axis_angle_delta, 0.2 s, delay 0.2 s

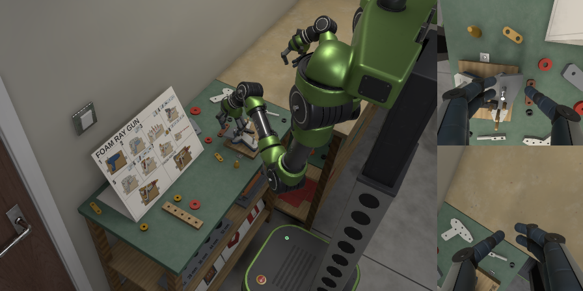R 422 -460 178, 23 -10 -97, -80 -58 -13, 17, tips 0 -18 145, 12 16 146, -12 16 147. L 466 -35 86, -2 -1 -100, 100 2 -2, 46, tips 0 33 145, 12 -31 146, -12 -31 147. Base. Camera -116 1025 1281, 35 -59 -73, -84 -54 3

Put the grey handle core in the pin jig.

right position: 0.0 0.0 0.0; gripper: 1.6; thumb: 0.0 0.0 0.0; index: 0.0 -0.1 0.1; middle: 0.0 0.0 0.0
left position: 0.0 0.0 0.5; rotation: 0.65 0.76 -0.09 0.2; gripper: 4.9; thumb: 0.0 0.1 0.0; index: 0.0 -0.2 0.0; middle: 0.0 -0.2 0.0
base: 0.0 0.0 0.0
